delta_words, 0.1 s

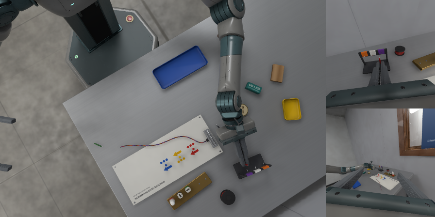R -431 783 -1, 99 7 -15, -17 30 -94, 128. L 307 1046 -64, 33 51 -79, -92 0 -38, 4. Base. Camera 1892, 0 99 13, 100 0 0

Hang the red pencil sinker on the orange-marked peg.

R right 0 L right 32 up 1 away 17 tipaway 0 open 1 B500500500
